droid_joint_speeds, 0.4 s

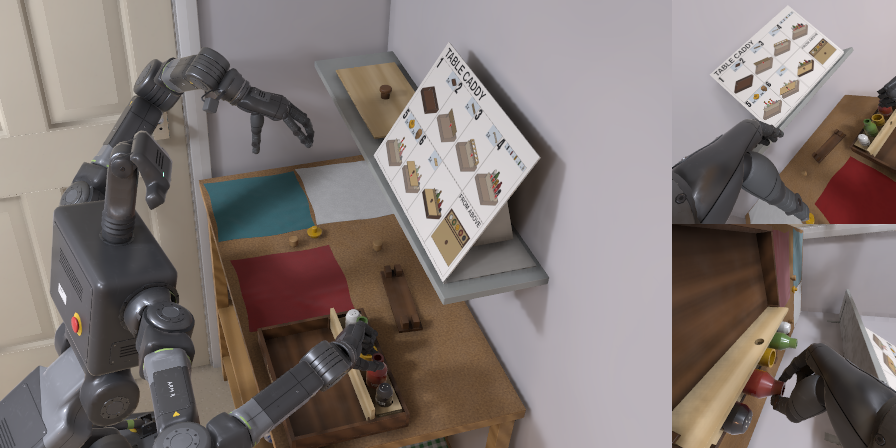R joints 84 111 -69 125 120 -33 -90, 443 -412 112, 74 -20 -64, 26 97 1, 9, tips 16 29 124, 16 60 125, 7 45 63, -10 42 56, -22 42 51. L joints 137 26 -65 96 -88 84 -137, 450 -11 392, 21 -16 -97, -77 58 -26, 96, tips 15 12 123, 21 -106 124, 4 -106 125, -13 -107 122, -28 -104 102. Torso joints 146. Base. Camera -270 -1378 1468, 41 65 -64, 86 -52 2

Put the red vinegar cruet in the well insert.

[0.00, 0.00, -0.01, 0.00, 0.00, 0.01, 0.00, 1.00, 0.000, 0.000, 0.000, 0.000, 0.000, 0.000, 0.000, 0.000, 0.000, 0.000, 0.000, 0.000, 0.000, 0.000, 0.000, 0.00, 0.00, 0.00, 0.00, 0.00, 0.00, 0.00, 0.00, 0.000, 0.000, 0.000, 0.000, 0.000, 0.000, 0.000, 0.000, 0.000, 0.000, 0.000, 0.000, 0.000, 0.000, 0.000, 0.000, 0.000, 0.000, 0.000]
